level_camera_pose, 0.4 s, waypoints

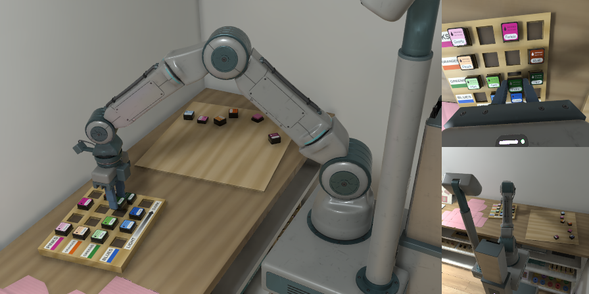R -312 812 1036, -1 100 0, 32 0 95, 32. Base. Camera 877, -3 54 84, 100 5 0
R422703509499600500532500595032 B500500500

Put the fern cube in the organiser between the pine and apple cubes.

R422707509499600500532500595020
